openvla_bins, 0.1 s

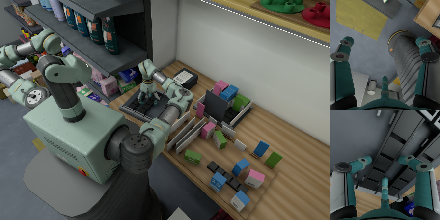R -94 -58 1250, -1 67 74, -85 -40 35, 69, tips 0 -43 147, 37 21 147, -37 21 147. L -509 -151 1091, 0 66 75, 97 -17 15, 142, tips 0 82 147, 71 -41 147, -71 -41 147. Base. Camera 929, 1 -66 -75

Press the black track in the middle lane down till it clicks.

129 125 123 128 128 128 124 128 128 128 128 128 128 128 128 128 128 128 128 128 128 128 255 128 128 128 128 128 128 128 128 128 128 128 128
